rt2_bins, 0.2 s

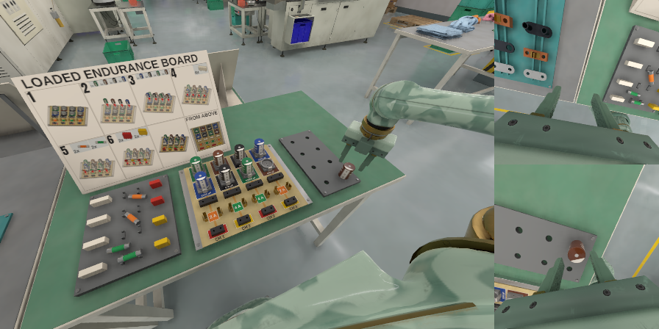R 358 -473 71, 0 0 -100, -87 -50 0, 49. L 415 435 164, 0 0 -100, 1 -100 0, 58. Base. Head -23 50. Camera 143 -30 494, 60 -25 -76, -39 -92 0

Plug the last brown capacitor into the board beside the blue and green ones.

0 128 127 124 128 128 128 141 128 128 128 128 128 128 121 128 128 128 128 128
